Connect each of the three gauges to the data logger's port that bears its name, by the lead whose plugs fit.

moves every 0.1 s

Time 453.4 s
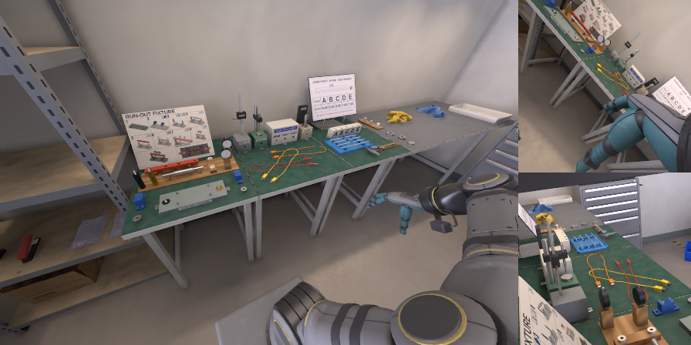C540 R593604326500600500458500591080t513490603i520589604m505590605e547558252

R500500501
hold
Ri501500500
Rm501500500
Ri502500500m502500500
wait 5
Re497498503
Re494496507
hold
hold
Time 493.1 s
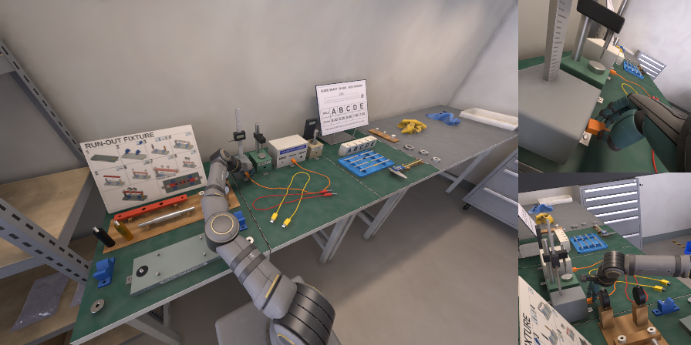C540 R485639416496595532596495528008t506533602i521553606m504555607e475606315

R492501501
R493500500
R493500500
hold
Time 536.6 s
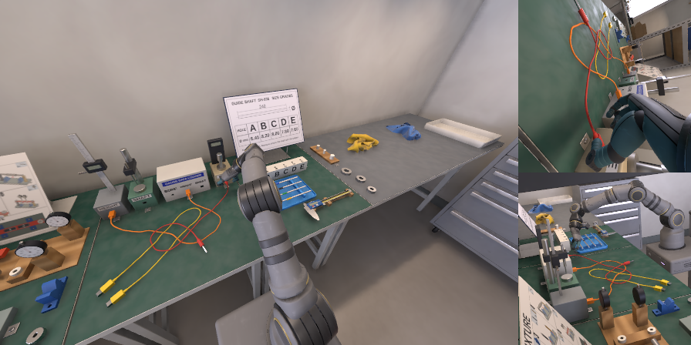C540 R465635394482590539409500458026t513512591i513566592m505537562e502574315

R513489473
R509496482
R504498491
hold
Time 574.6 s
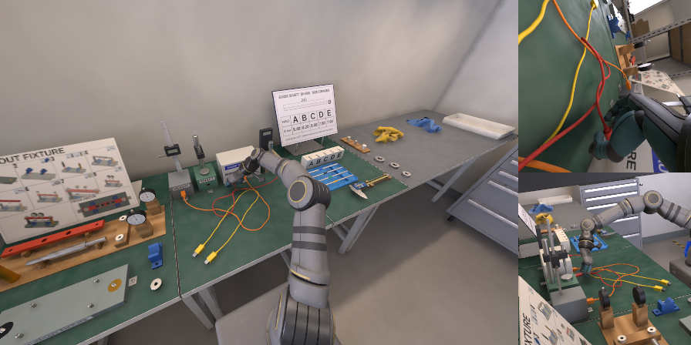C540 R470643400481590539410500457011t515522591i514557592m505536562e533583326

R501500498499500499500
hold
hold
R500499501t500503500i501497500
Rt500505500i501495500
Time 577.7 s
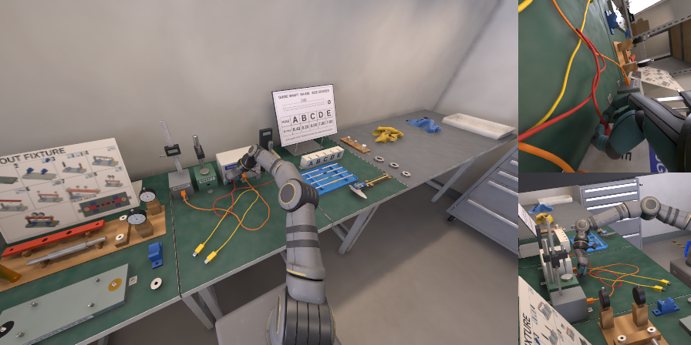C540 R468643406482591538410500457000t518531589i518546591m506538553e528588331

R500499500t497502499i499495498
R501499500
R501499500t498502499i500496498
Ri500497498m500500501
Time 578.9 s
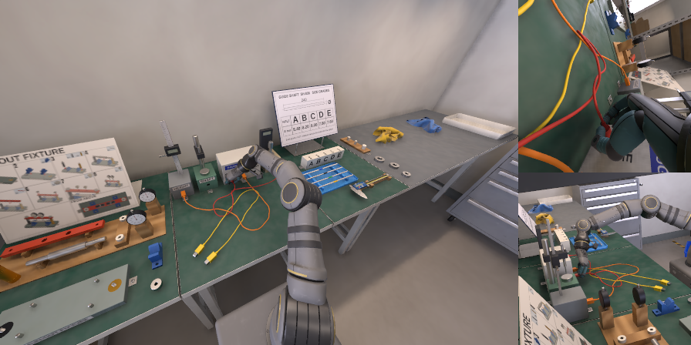C540 R468643404482591538410500457000t516529590i516546592m506537556e529587329

R501497499t500498500i500502500
R502489496t500497500i500502499
R504479492t499494500i499507499m500500501
R509473483t498489501i498514498m500499504
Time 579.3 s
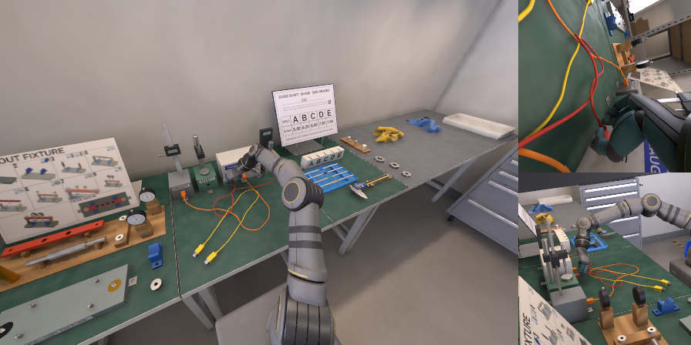C540 R469640403482591538410500457005t516526590i515550592m506537555e530585328

R512474474t498485502i498517499m500499506
R514482470t497486501i498515500m500500505
R513489472t498492500m500500504
R509496482
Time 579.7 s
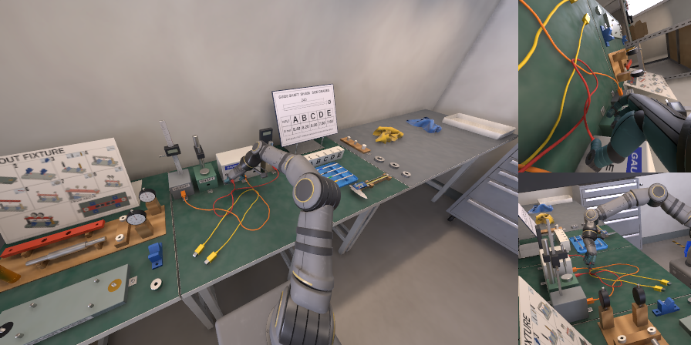C540 R473633394482591539409500458028t513511591i513568591m506537561e536575320

Rt500499499i500501500
hold
hold
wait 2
Rt500499503i500502504m499500504
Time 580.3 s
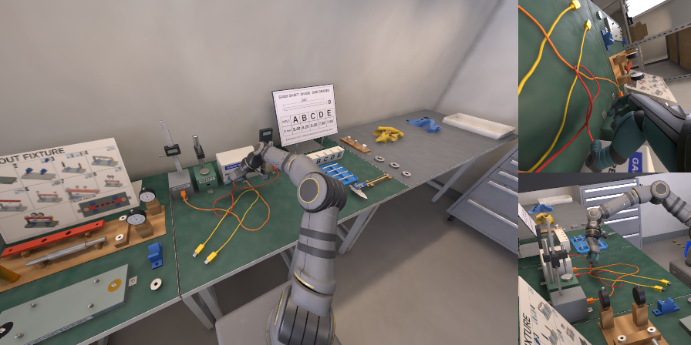C540 R474632392482591538410500457030t513510591i513569591m506536562e537573318

Rt501494510i502509511m499504520
Rt501487512i504516512m498521536
Rt501482509i504516508m499541537
Rt502485504i505508503m498547524
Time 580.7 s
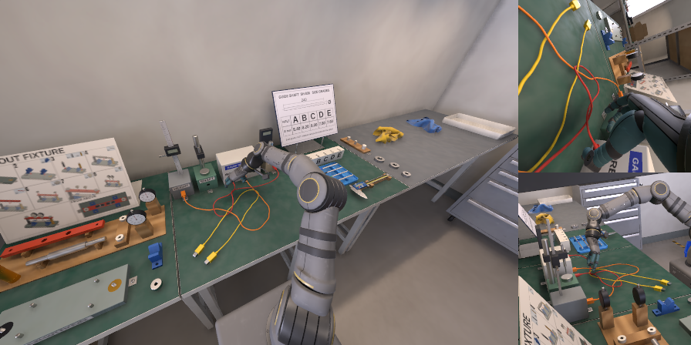C540 R474632392482591538410500457057t514498603i516585604m503553597e537573318

Rt500492501i504504501m502536509
Rt498496500i503502500m502519501
hold
hold
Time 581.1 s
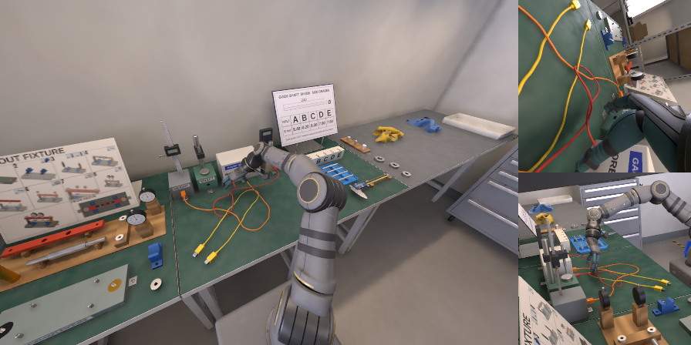C540 R474632392482591538410500457080t513489603i520589604m505588605e537573318

R500499493500495500500t499503501i500494501m501497500
R499499484500488500500t500508501i500489501m500491500
R497498473500478499500t500514501i500486501m500488500
R496497465500471499500t500514501i500488500m500488500
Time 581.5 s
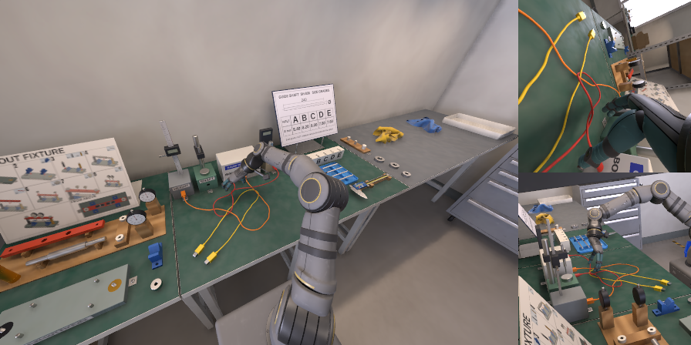C540 R474632388478591536415500447071t513497605i520579605m505581605e538573318

R495497460500467498500t500511500i500490500m500488500
R494497457499465498500t500504500i500496500m500495500
R494497457499464498500t500505500i500496500m500495500
R494497457499464498500t500505500
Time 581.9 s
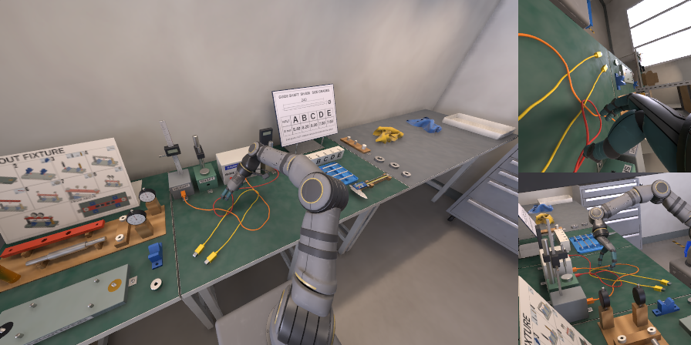C540 R471631374468591525442502419052t513506605i520570605m505572605e537573318

R494497457499464498500t501522497i499490499m500490498
R494497457499464498500t500502500i500499500m500498500
R494497457499464498500
R494497457499464498500
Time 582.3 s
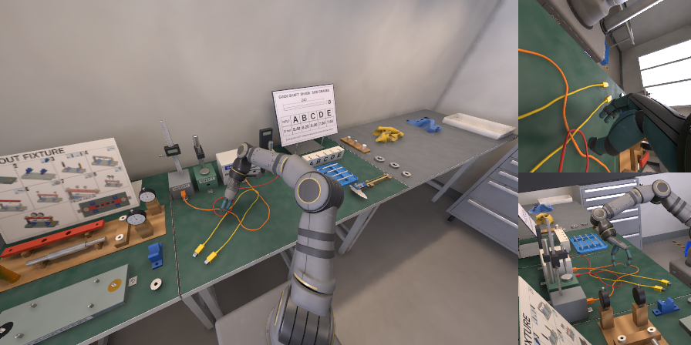C540 R469630358462592510480503402039t513515604i520566605m505567605e535572318

R494497457499465498500
R493497457499465498500
R493497458500465498500
R492497457500464498500
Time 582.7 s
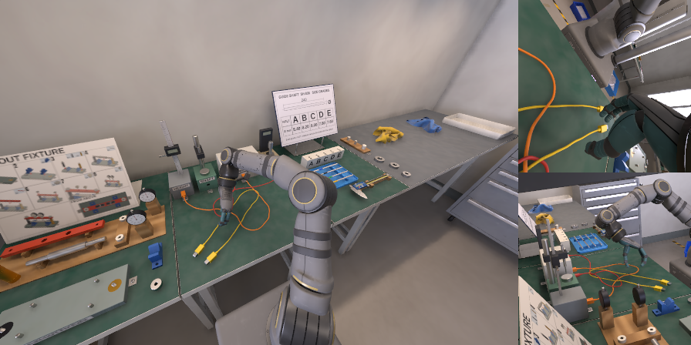C540 R467630343464593494522502402045t513511605i520568605m505568605e531571318

R493497457500464498500
R492497457499464498500
R492499457499464498500
R493502459499466498500
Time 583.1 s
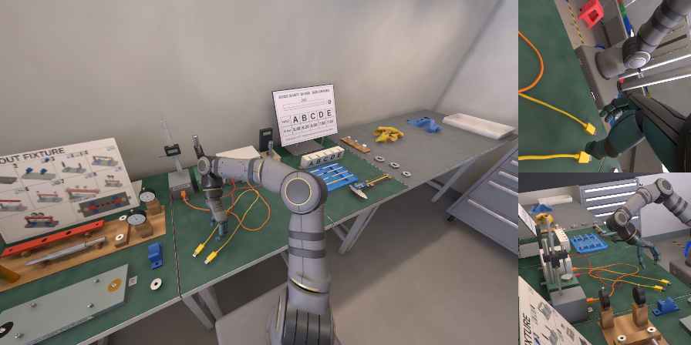C540 R465629328471594480560501420045t513510605i520568605m505568605e526570317

R495512468500474498500
R497520480500484499500
R498519491500492500500
hold
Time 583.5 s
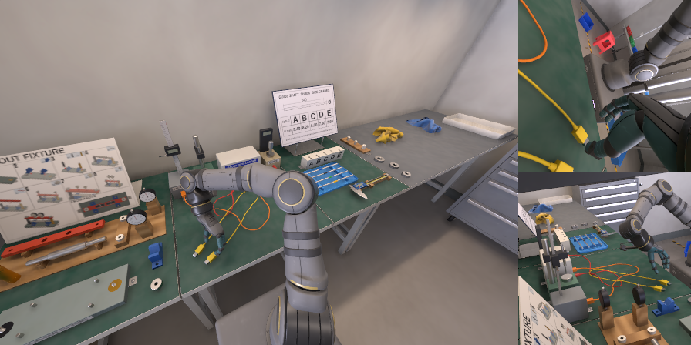C540 R464634319478594474577500437045t513510605i520568605m505568605e522570318

hold
hold
hold
R501502501t500504500i500495500m500495500
R501505500
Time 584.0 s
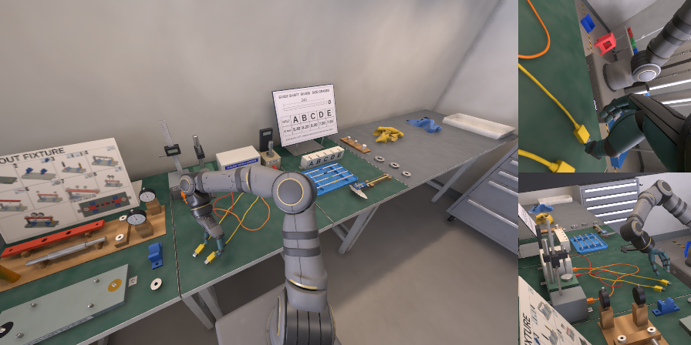C540 R463635319478594474578500438044t513511605i520567605m505567605e522571318

R501508500t500504500i500495500m500495500
R501509500500501500500t500504500i500495500m500495500
R501509500t500504500
R501509500t500501500i500499500m500499500
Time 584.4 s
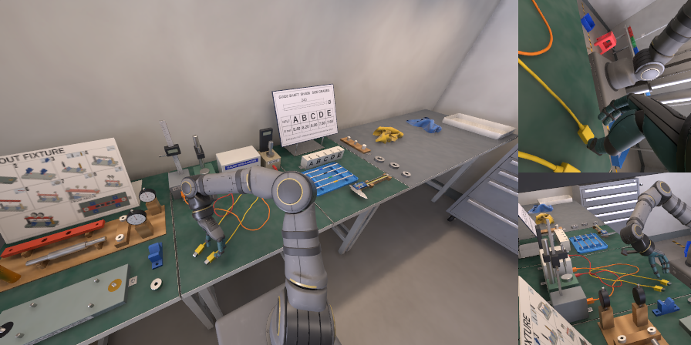C540 R464638319478594474578500437031t513516605i520560605m505560605e522571319

R500509500t500506499i500497499m500497499
R500509500t500502500i500499500m500499500
R500510500t500506499i500497500m500497500e501509508
R501511500t501512497i500494499m500494498e503511510
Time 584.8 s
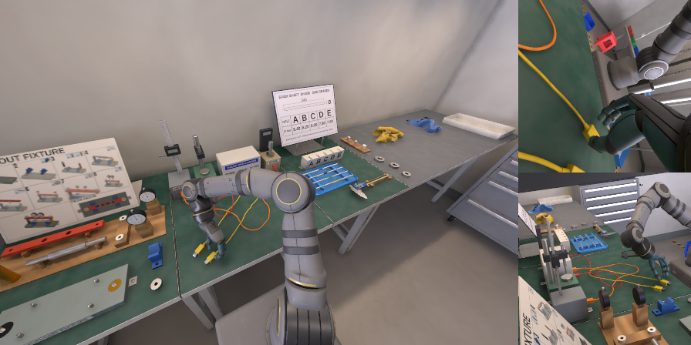C540 R464642319478594474578500437025t513521604i520558605m505558605e521573320

R501514501t500499500i500501500m500501500e502511510
R501515501i500502500
R500511500
hold
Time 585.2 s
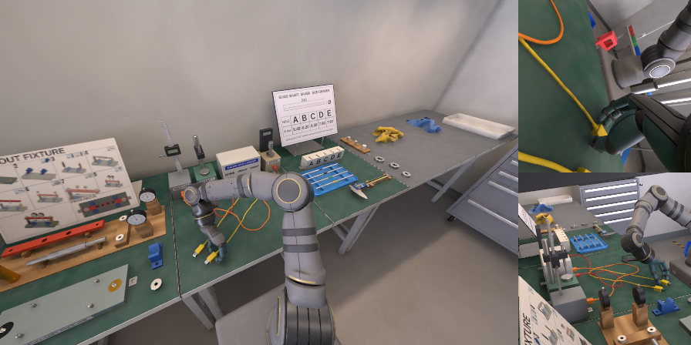C540 R464646319478594474578500437026t513520604i520559605m505559605e522576323

Rt500499500
R500501500
Ri500501501
Rt500503500i500499500m500498500
Rt500505500i500497500m500495500
Ri500496500
Rt500504500m500495500
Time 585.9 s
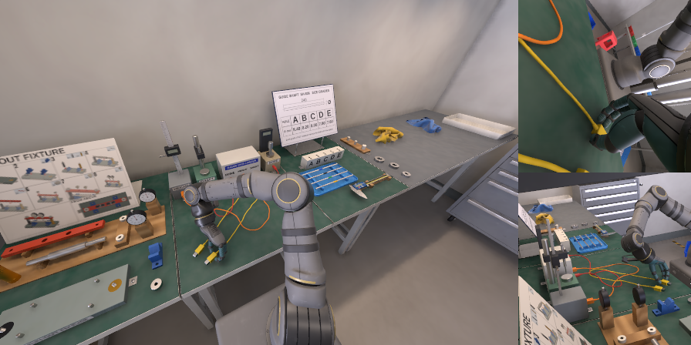C540 R464646319479594474578500437020t513523604i520557605m505556605e522576323

R500501501500500500500t500503500i500496500m500495500
Rt500503500i500495500m500495500
Rt500501500i500495500m500497500
Rt500499500i500494500m500501500
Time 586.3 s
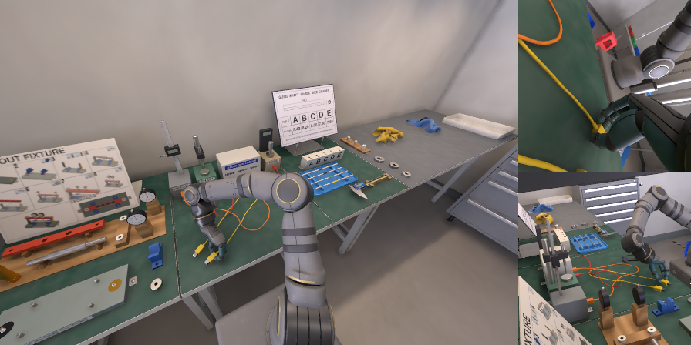C540 R464646319479594473578500437017t513524605i520555606m505553606e522576323

R499502501i500493500
Ri500493499
Ri500492499
Ri500491499
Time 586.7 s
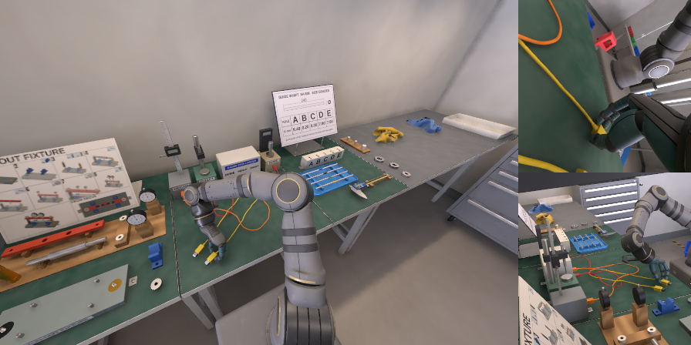C540 R464646319479594473578499437017t513523605i520552606m505554606e522576323

Rt500501500i500496499m500499500
Rt501509498i499494497m500496498
Rt501517495i498491496m500492497
Rt502521493i498489496m499491496
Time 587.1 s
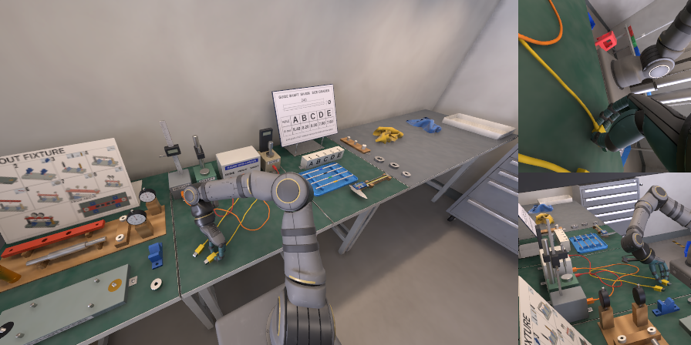C540 R464646319479594473578500437011t513527604i520548605m505552605e522576323

Rm499491496
R500500501i499491497m499490496
hold
Rt502518493i498490496
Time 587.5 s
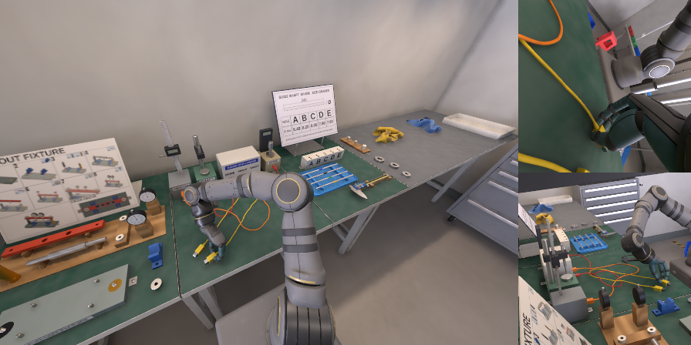C540 R464646319479594474578500437010t513527604i520548605m505551605e522576323

Ri498490496
hold
R500500500
hold
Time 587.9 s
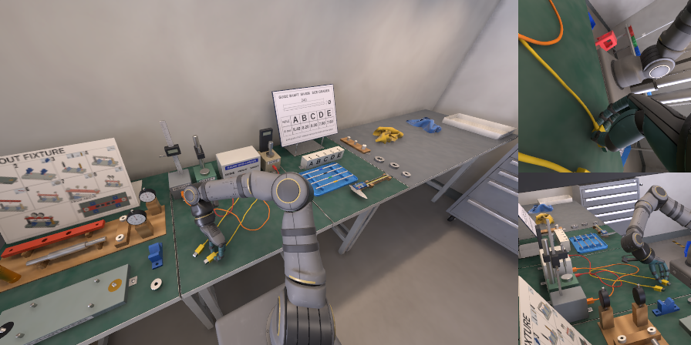C540 R464646319479594474578500437010t513527604i520548605m505552605e522576323

R500498500
R500488500t501513496i499493498m500493498
R500476501500501500500
R500465505500504500500
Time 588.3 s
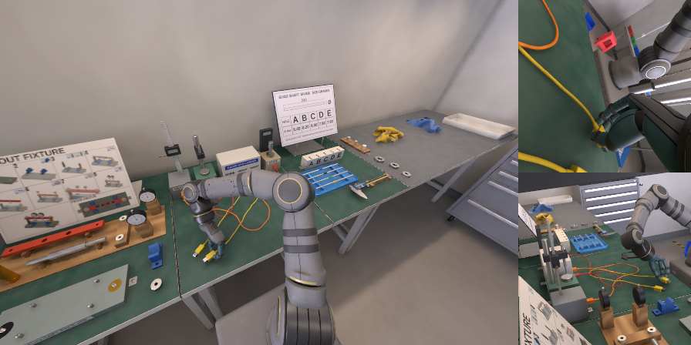C540 R464641319478594474577500437010t513527604i520548605m505552606e522575322

R499461510499509500500t501514496i498492497m500492497
R497468519499518500500
R495479527500527500500
R493490533500533500500
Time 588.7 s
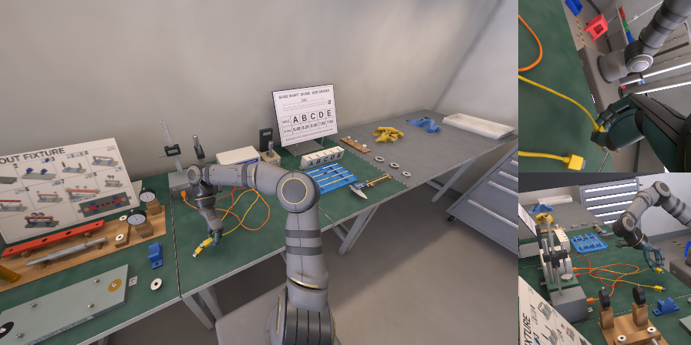C540 R462631326473594479562500421010t513526604i520547605m505551605e524572319

R493495536500535500500
R493498536500535500500
R493499536500536500500
R492499535500536500500
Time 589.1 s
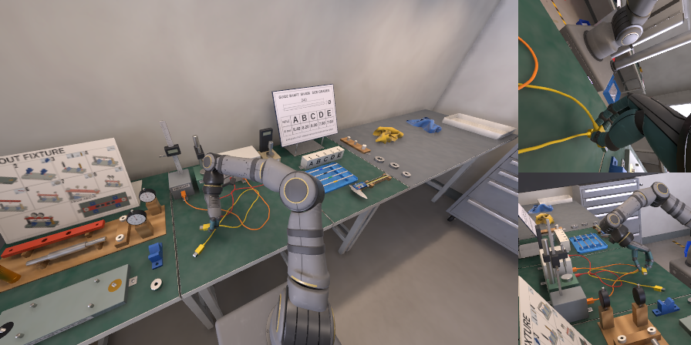C540 R459631338467594491525500403010t513526604i520547605m505551605e526573320

R492499535500536500500
R492499535501535500500
R493499536501535500500
R492499536501535501500
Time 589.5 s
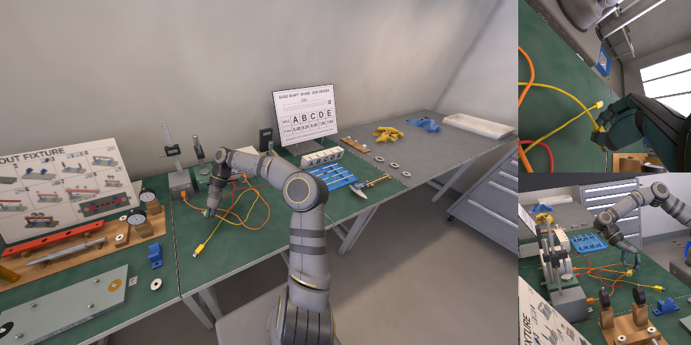C540 R456630350467594505483500401010t513526604i520547605m505551605e528574320

R492498535500535501500
R492498535500535501500t501516495i499492497m500492497
R492498535500535500500t501518494i498491497m500491496
R491498536501535500500t501515495i499492497m500492496
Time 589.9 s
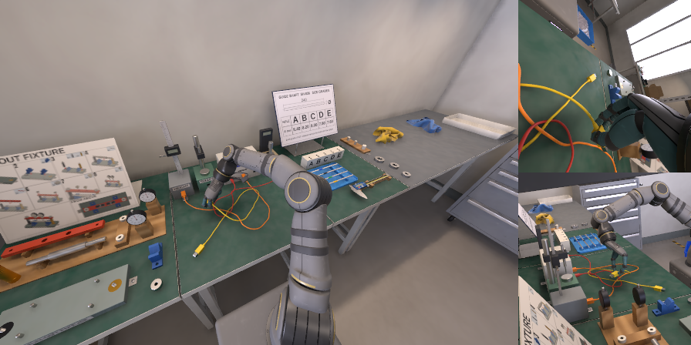C540 R454630363472594518445500416010t513527604i520547606m506551606e530573320

R490499536501535500500t501517494i498491497m499491496
R490500536501536500500t501519493i498490496m499490496
R490502536501535500500t502521492i498489495m499489495
R490509533500529500500
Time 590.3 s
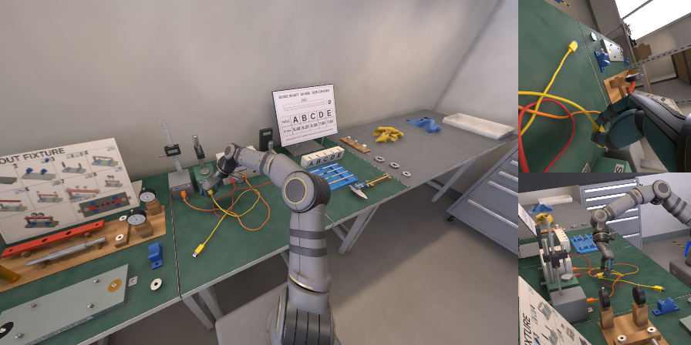C540 R451630374480594527419500441010t513527604i520547605m505551605e528572319

R491518529500521500500i498489496
R492524523500512500500i497490496
R494524516
R496516509
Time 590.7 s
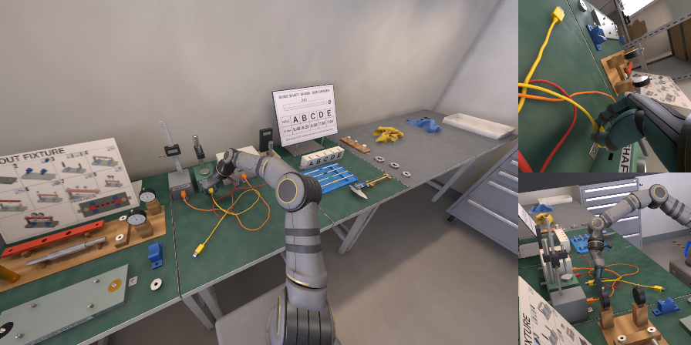C540 R448637382486594530409500458010t513527604i520547605m505551605e525575322

Rt501515495i498492497m500492497
R500502501
hold
hold
hold
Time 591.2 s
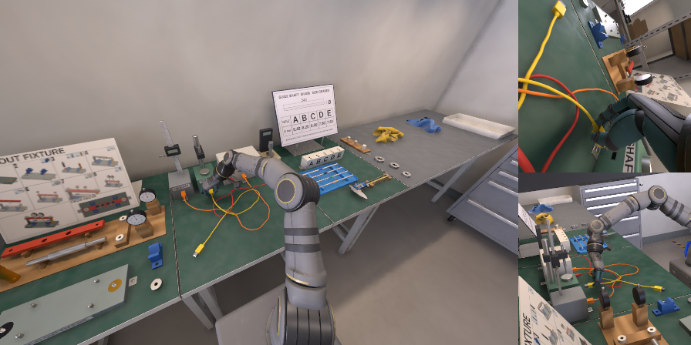C540 R448639383486594531409500458010t513526604i520547606m506551606e524576323

R498498507499496502500
R495498513497493504500
R493498517497492504500
R493499515497494503500
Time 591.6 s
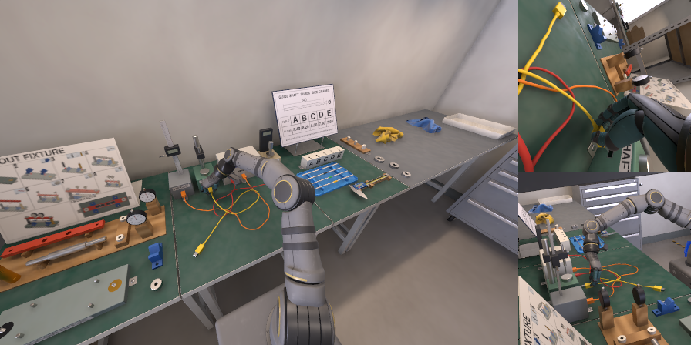C540 R446639386481594527412496453010t513526604i520547606m506551606e522582326

R495499512t501517494i498491497m499490496
R496500509t501515495i499492497m499491496
R498500506
hold
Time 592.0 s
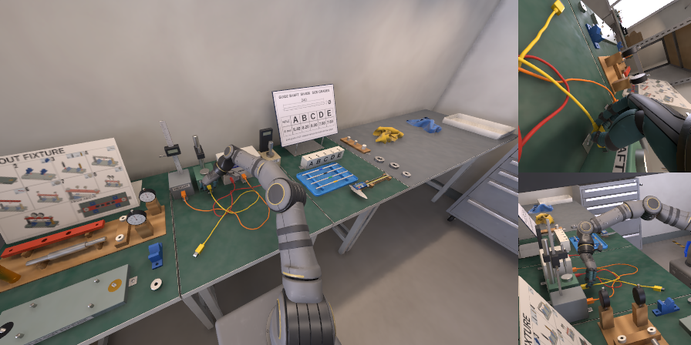C540 R445639389479595525413495450010t513526604i520547606m505551606e519586329

Rt501517495i498491497
Rt501519494m500490496
Rt502521493i497490496
Rt502526489i497486494m499486494
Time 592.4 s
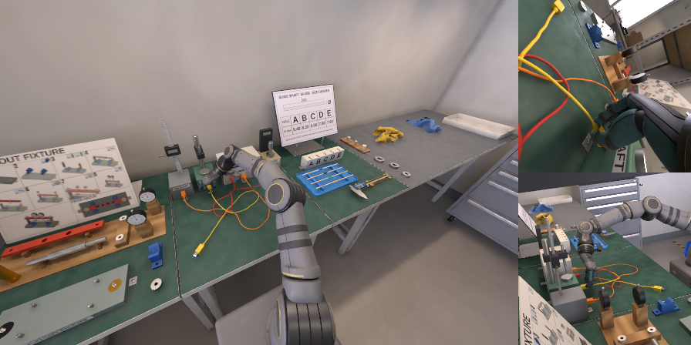C540 R445639390479595525413495450010t513526605i520547606m506551606e519587329

R499500504t505538478i495479489m498480488
R499500508t506543472i494477487m498477486
R498500511t506543472m498477486
R499500513i493476487
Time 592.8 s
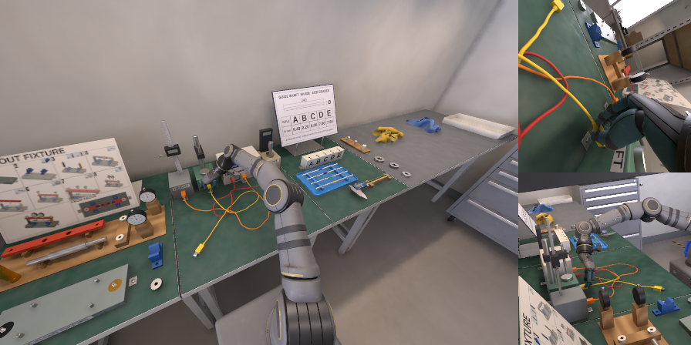C540 R444638391479595525414495450008t514528604i520546606m505551606e517588330

R499500514t506543472m498476486
R499500515
R499501514
Ri492474486m497474485
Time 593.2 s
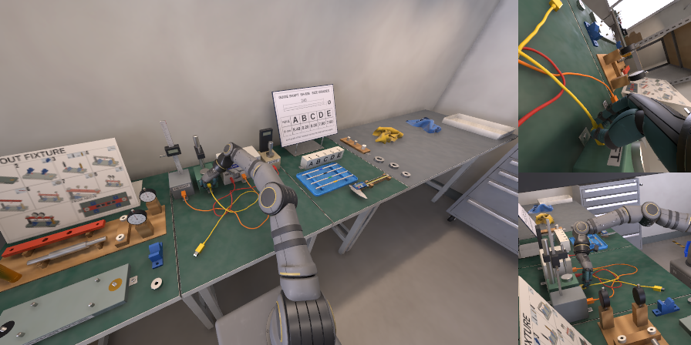C540 R444638394479595524414494449008t516529604i522547606m506552606e514592332

hold
hold
R500501506t503541474i492474487m497475485
R499501502t502535481i493477490m497478488
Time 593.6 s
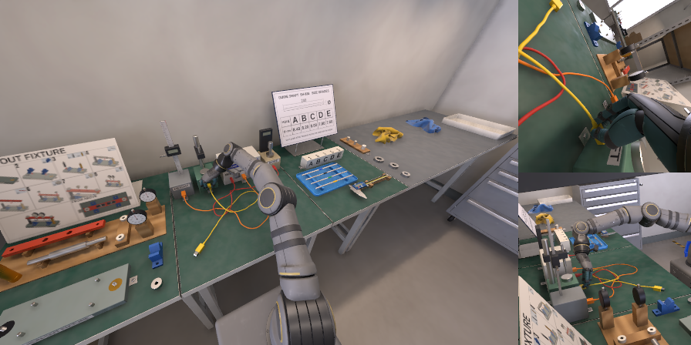C540 R444638394479595524414494449008t516529604i522548607m506552607e513592332

R499500499t501529486i494481492m498481491
R499500497t500522491i495485494m498484493
R500500497t499517494i497488495m499488495
Rt500515496i498490497m502490496
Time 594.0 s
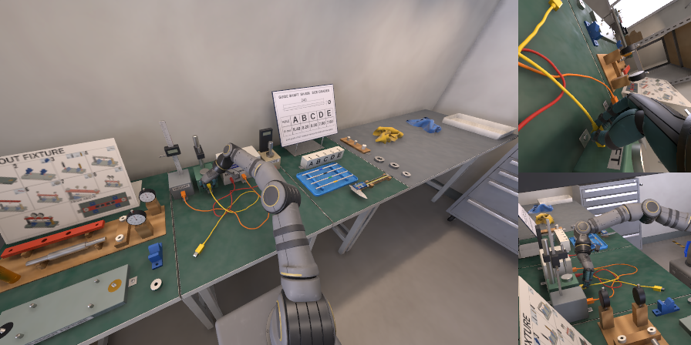C540 R444638392480595525414495450009t514527605i520546606m504551607e516589330

Rt500514496i499491497m501491496
Rt500510498i498494498m501493498
hold
hold
R501500499t500509498i499497499m499496498
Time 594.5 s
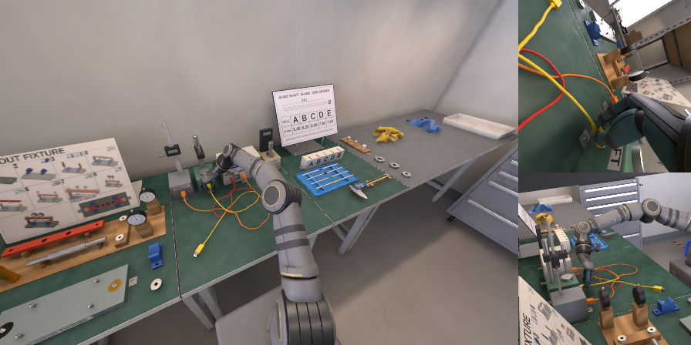C540 R444638392480594526413495450010t513525606i521546606m506550607e517589330

Rt500499499i500507501m500505499
R501500498t500489499i501518500m500515499
R501497497t500485499i501519500m500517499
R503485493t500486499i499517498m500514499
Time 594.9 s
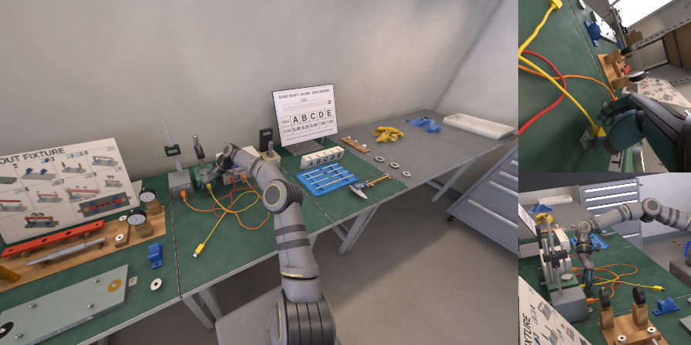C540 R444638391480594526413495450036t513515605i521562607m506565606e517588329

R505474486498502500500t500492499
R506471469493509499500t500497500
R507477452486518498500
R507487437480524498500
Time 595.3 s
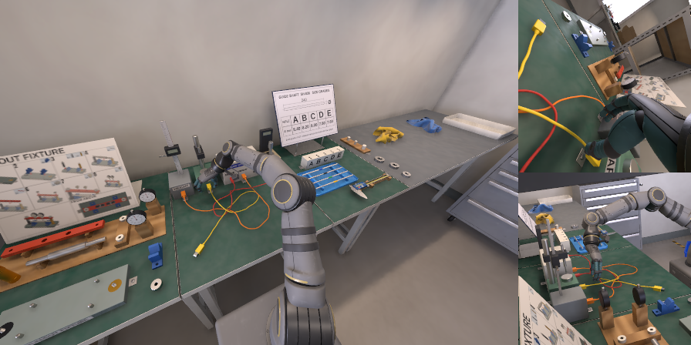C540 R446629380483597519408492462046t513509605i520568605m506569605e522578324

R507494432477528498500
R507498430476529497500
R506499430476529497500
R506500430476529497500
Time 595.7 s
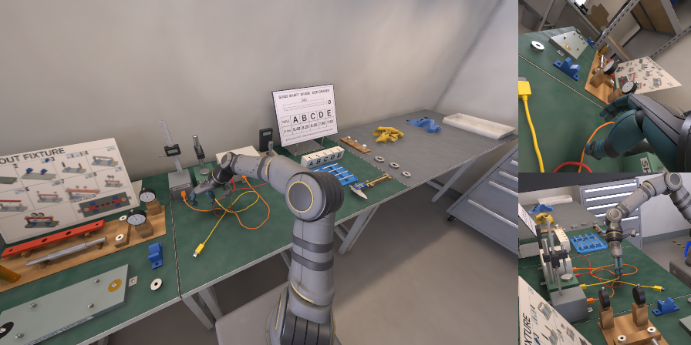C540 R448628356489599497401489497046t513510605i520568605m506569605e528562307

R507500430476529497500
R507502431476528496500
R507505435477527496500
R505515451482520498500
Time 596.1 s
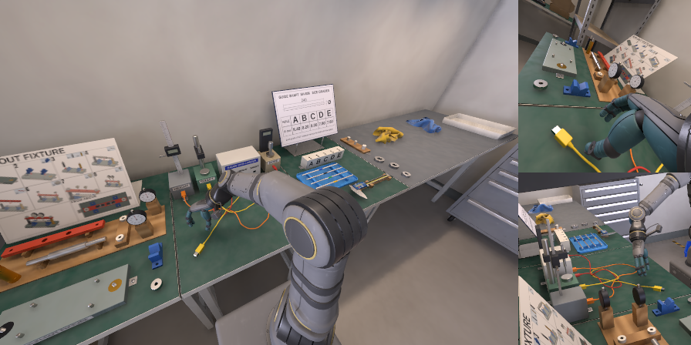C540 R450629332488596475405497532046t513510605i520568605m506569605e523552284

R504523470489513499500
R503520487
hold
R500503499499500500500
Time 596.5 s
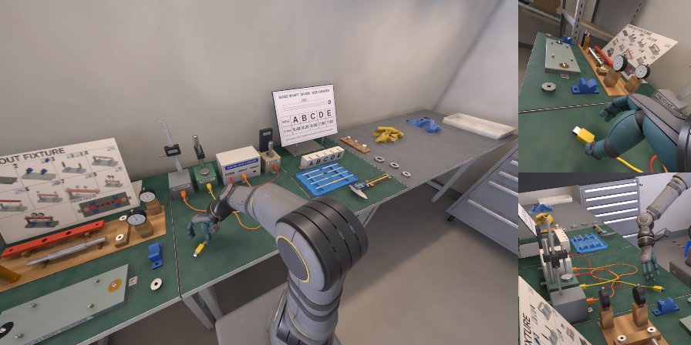C540 R451635327486594469408499540046t513510605i520568605m506569605e520551278

hold
hold
hold
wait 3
R500500502
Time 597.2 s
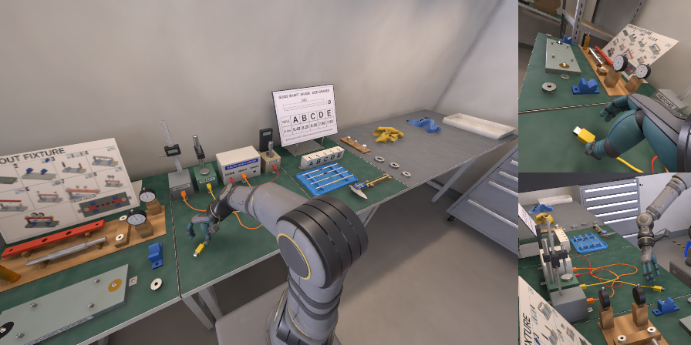C540 R451635327486594469408500539046t513510605i520568605m506569605e520551278

hold
hold
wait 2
R501502501t500506500i500495500m500495500
R501505500
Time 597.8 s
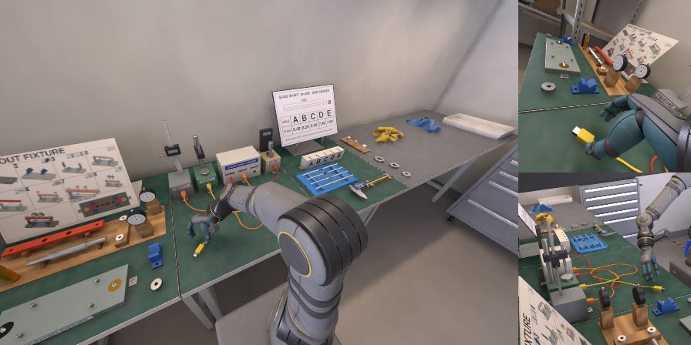C540 R451635327486594469408500539045t513510605i520568605m506568605e520551279

R501508500i500495500m500495500
R500509500t500505500i500495500m500495500
R500509500t500505500i500496500m500495500
R500509500t500505499i500498500m500498499
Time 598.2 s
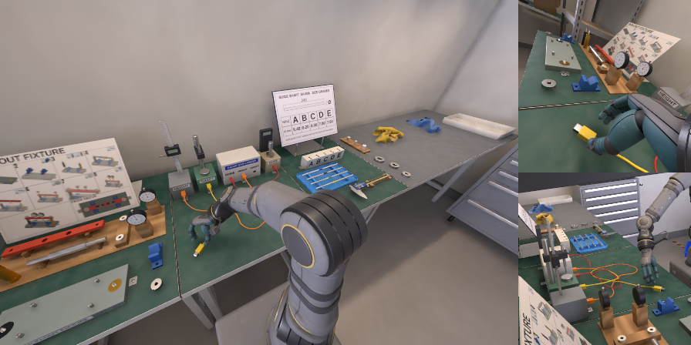C540 R451638327486594469408500539033t513516605i520562605m506563605e522552282

R501508500t500502500i500499500m500498500
R501508501t500505499i500498500m500497499
R501509501t501512497i500494499m499494498
R500512501t500499500i500499500m500500501
